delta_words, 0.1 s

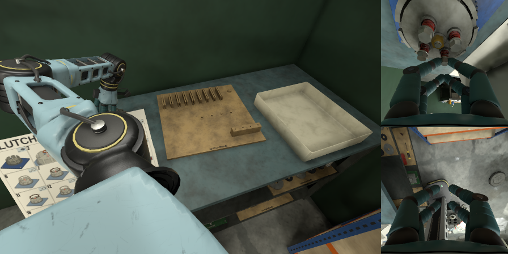R 462 367 -100, 0 100 0, 25 0 -97, 15, tips 19 -16 131, 19 15 131, -19 16 131, -19 -16 131. L -355 520 508, -38 87 -30, 62 0 -78, 7, tips 19 12 129, 19 -12 131, -19 -5 130, -19 5 130. Base. Head 58 49. Camera 641, 0 75 66, 100 0 0

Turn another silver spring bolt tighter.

R right 0t500500500i500500500r500500500 L right 1 cw 1 close 7t499482491i501532479m500530479r500470478 B500500500 E499500
